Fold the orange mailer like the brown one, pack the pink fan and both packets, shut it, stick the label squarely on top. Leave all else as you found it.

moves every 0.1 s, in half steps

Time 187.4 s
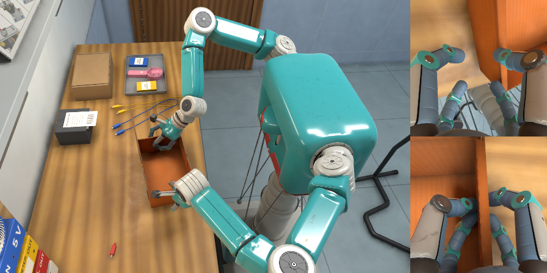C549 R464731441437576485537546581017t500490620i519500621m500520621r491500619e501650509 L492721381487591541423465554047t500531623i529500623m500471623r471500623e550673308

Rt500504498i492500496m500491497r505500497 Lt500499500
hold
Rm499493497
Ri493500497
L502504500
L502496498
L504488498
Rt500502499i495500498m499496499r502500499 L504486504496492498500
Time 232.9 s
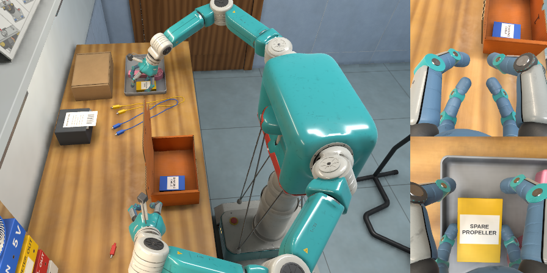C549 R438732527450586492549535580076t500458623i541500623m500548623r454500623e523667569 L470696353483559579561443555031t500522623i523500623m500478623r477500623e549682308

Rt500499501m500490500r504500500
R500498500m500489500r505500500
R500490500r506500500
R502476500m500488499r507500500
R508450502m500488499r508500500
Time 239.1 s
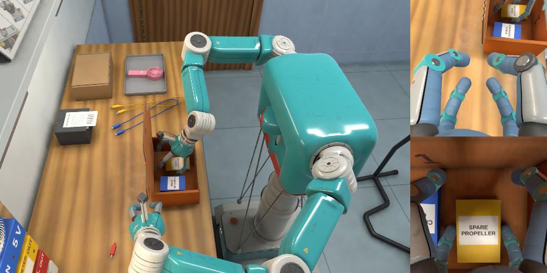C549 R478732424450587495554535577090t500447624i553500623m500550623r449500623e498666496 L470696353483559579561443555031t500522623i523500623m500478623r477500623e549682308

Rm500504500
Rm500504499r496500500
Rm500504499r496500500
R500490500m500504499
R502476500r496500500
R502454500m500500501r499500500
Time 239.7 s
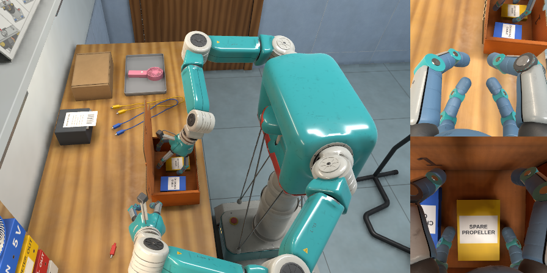C549 R478730424450587495554535577095t500447624i553500623m500555623r445500623e498665496 L470696353483559579561443555031t500522623i523500623m500478623r477500623e549682308

R502430500t500501500m500498501
R502412508t500510500i491500500m500489501r509500500e509446516
R503404524t500512500i489500500m500488500r511500500
R503416550i489500500m500489500r511500500
R502440580i495500500m500495500r504500500
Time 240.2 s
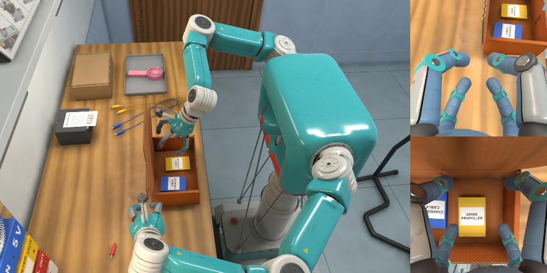C549 R478710428450586495554535577076t500456624i546500623m500546623r453500623e500652503 L470696353483559579561443555031t500522623i523500623m500478623r477500623e549682308

R503466600500502500500i496500500m500496500r505500500
R504482606t500498499i493500499m500493499r508500499
R504490606t500503499i488500498m500488498r514500498
R502492608500502500500t500501500i501500500m500500499r501500500
R496494608i504500500m500504500e533498604
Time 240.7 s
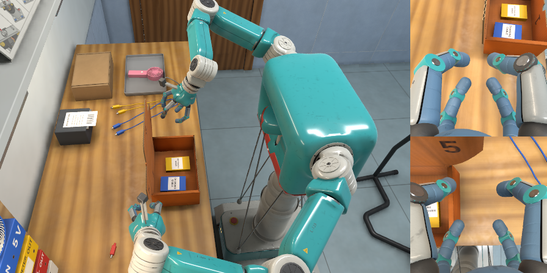C549 R478703458450586495554536576062t500460623i535500622m500535622r465500622e504649532 L470696353483559579561443555031t500522623i523500623m500478623r477500623e549682308

R488496607i506500501m500506501e541500600
R477498605e547506596
R467504604502502500500e549512588
R459506600e550514577
R453506599500502500500e550516568
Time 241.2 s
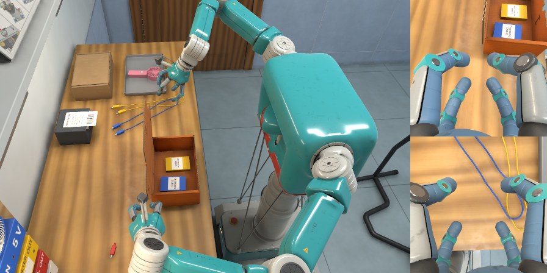C549 R471704487450586496555535576068t500459623i541500623m500541623r460500623e517651558 L470696353484559579561443555031t500522623i523500623m500478623r477500623e549682308

R451508597e547516558
R449508595e543514548
R449508595e538512538
R451508597502502502500
R451508597
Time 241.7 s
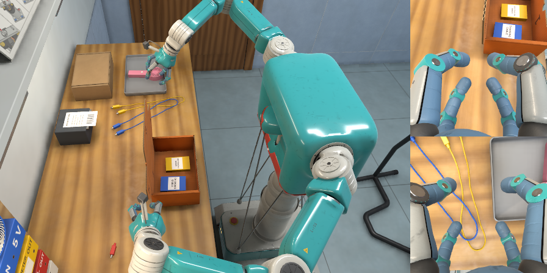C549 R457707513450586497556535575068t500459623i541500623m500541623r460500623e529655571 L470696353483559579561443555031t500522623i523500623m500478623r477500623e549682308

R451508595500502500500
R451508595500502500500
R451508597
R451508595
R451508595502502502500
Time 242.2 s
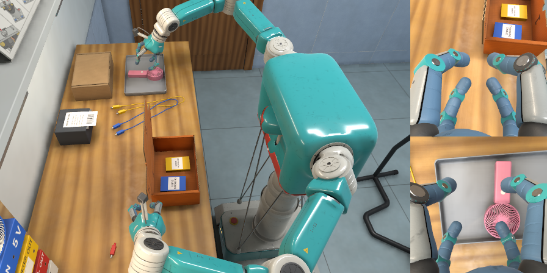C549 R443710539450587497557535574068t500459623i541500623m500541623r460500623e533659575 L470696353483559579561443555031t500522623i523500623m500478623r477500623e549682308

R466504570
R485500529e496496496
Re500494498
hold
hold
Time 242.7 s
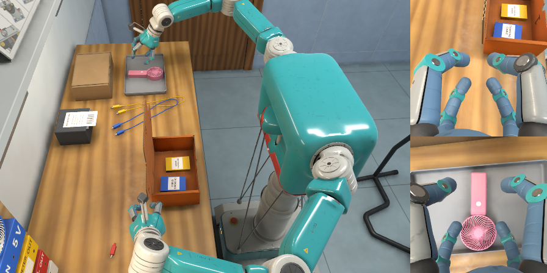C549 R438711548450586498557535574068t500459623i541500623m500541623r460500623e532659574 L470696353483559579561443555031t500522623i523500623m500478623r477500623e549682308

R500504500
R488530499
R476560499
R478576499
R488574499
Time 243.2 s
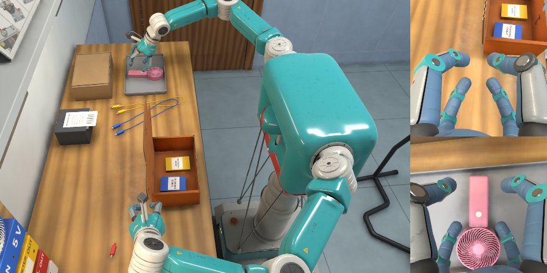C549 R435720548450586498557535574068t500459623i541500623m500541623r460500623e528664572 L470696353483559579561443555031t500522623i523500623m500478623r477500623e549682308

R498558500
R502538500
R502518500
hold
hold
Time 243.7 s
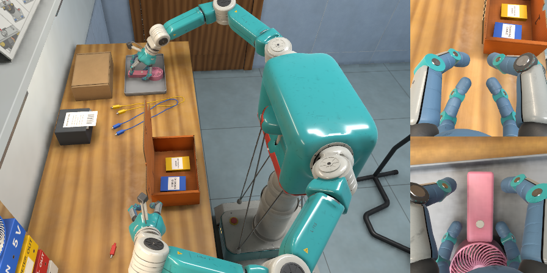C549 R433732548450586498557535574068t500459623i541500623m500541623r460500623e526668572 L470696353483559579561443555031t500522623i523500623m500478623r477500623e549682308

Rt500504500i496500500m500496500r504500500
Rt500512500i488500500m500488500r512500500
Rt500512500i488500500m500488500r512500500
Rt500513500i488500500m500488500r512500500
Rt500503499i496500499m500496499r504500499
Rt500504498i493500497m500493497r507500497
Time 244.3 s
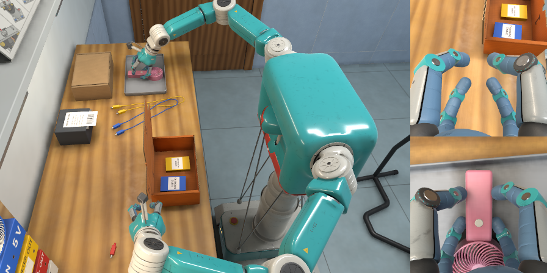C549 R433733548450586498557535574043t500474623i528500623m500530624r471500624e526668572 L470696353483559579561443555031t500522623i523500623m500478623r477500623e549682308

Rt500505497i490500496m500488495r512500495
Rt500506497i490500496m500487495r513500495
Rm500488496r512500496
Ri497500499
hold
Rt500500501
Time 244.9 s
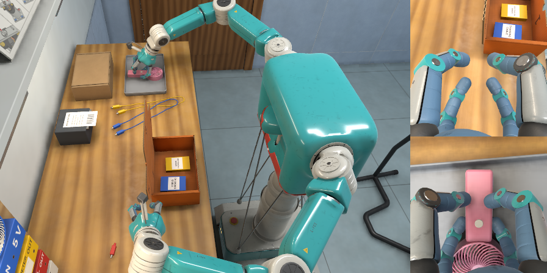C549 R433733548450586498557535574036t500479621i517500619m500529622r472500622e526668572 L470696353483559579561443555031t500522623i523500623m500478623r477500623e549682308

hold
hold
hold
hold
hold
Ri501500500
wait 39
R502488502
R502474502
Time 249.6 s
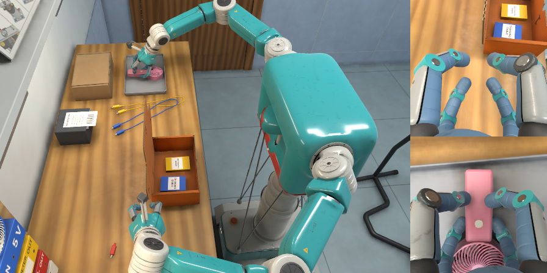C549 R433731548450586498557535574036t500479621i518500619m500529622r472500622e526668572 L470696353483559579561443555031t500522623i523500623m500478623r477500623e549682308

R508450500
R516430499
R520420501
R518420501
R518420499e516468503
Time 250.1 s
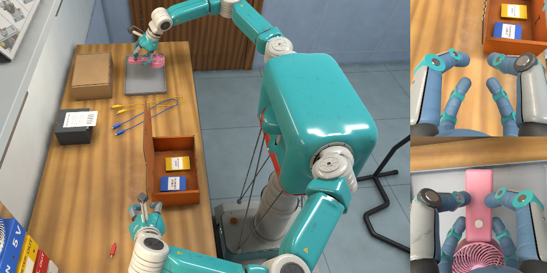C549 R437715548449586498557535574036t500479621i518500619m500529622r472500622e531661574 L470696353483559579561443555031t500522623i523500623m500478623r477500623e549682308

R516426501
R512454501
R506484500
hold
hold
hold
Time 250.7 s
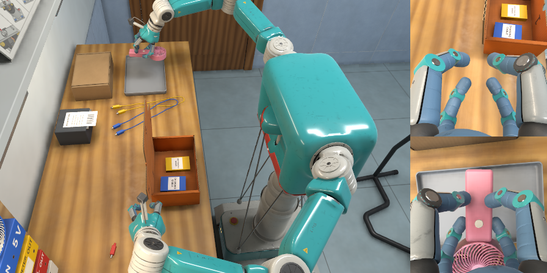C549 R439705548450586498557535574036t500479621i518500619m500529622r472500622e533657574 L470696353483559579561443555031t500522623i523500623m500478623r477500623e549682308

hold
hold
hold
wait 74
R524494459498498500500
R546492418498494500500
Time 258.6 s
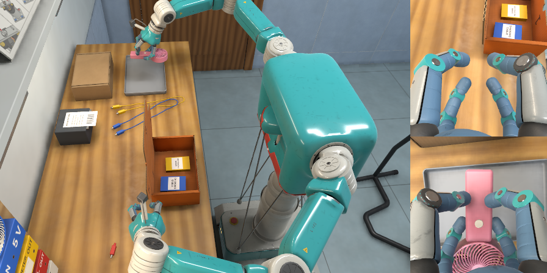C549 R442705542450586497556536574036t500479621i518500619m500529622r472500622e534657575 L470696353484559579561443555031t500522623i523500623m500478623r477500623e549682308

R555490403500486500500
R555494403500480500500
R553496405500476498500
R553492403500474498500e491488490
R553492403500474500500
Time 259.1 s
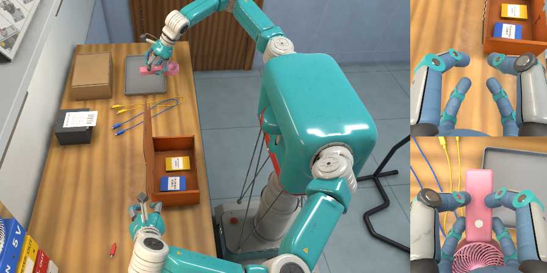C549 R455704518451587488542535584036t500479621i518500619m500529622r472500622e534655574 L470696353483559579561443555031t500522623i523500623m500478623r477500623e549682308

R553494403500474500500
R553494405498474500500
R553492405498474500500
R555492403500474498500
R553492403500474498500e462486462
